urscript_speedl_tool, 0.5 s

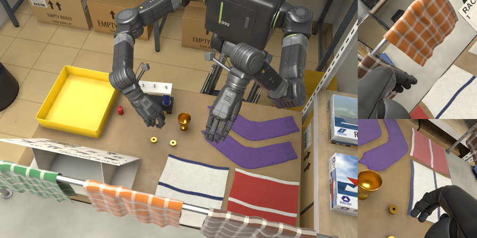R -88 1031 653, 0 100 0, 82 0 -57, 39, tips 15 20 125, 23 74 126, 6 74 125, -10 40 66, -22 39 60. L 126 832 520, 0 100 0, 50 0 87, 96, tips 15 12 123, 21 -106 124, 4 -106 125, -13 -107 122, -28 -104 102. Base. Camera 1173, 1 84 54, 100 -1 0

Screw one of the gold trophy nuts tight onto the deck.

speedl(in_tool([-0.024, 0.006, 0.115, 0.00, 0.01, 0.02]), a=5) # right
rq_move(150) # right
set_thumb([0.000, 0.000, 0.000]) # right
set_index([0.000, 0.000, 0.000]) # right
set_middle([0.000, 0.000, 0.000]) # right
set_ring([0.000, 0.000, 0.000]) # right
set_little([0.000, 0.000, 0.000]) # right
speedl(in_tool([0.000, 0.000, 0.000, 0.00, 0.00, 0.00]), a=5) # left
rq_move(0) # left
set_thumb([0.000, 0.000, 0.000]) # left
set_index([0.000, 0.000, 0.000]) # left
set_middle([0.000, 0.000, 0.000]) # left
set_ring([0.000, 0.000, 0.000]) # left
set_little([0.000, 0.000, 0.000]) # left
set_base([0.000, 0.000, 0.000])
